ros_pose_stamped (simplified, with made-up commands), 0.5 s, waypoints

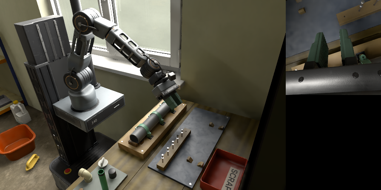R 588 88 109, 74 -11 -66, -16 -99 0, 23. Base. Camera 961 -568 612, -55 66 -51, 79 61 -7
pose: {position: {x: 0.5878, y: 0.0885, z: 0.1088}, orientation: {x: 0.908, y: -0.072, z: 0.411, w: 0.030}}
gripper: {position: 0.0228}
base: {forward: 0.0000, left: 0.0000, turn_left: 0.000}

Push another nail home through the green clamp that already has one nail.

pose: {position: {x: 0.6397, y: 0.0174, z: 0.1012}, orientation: {x: 0.878, y: -0.135, z: 0.454, w: 0.065}}
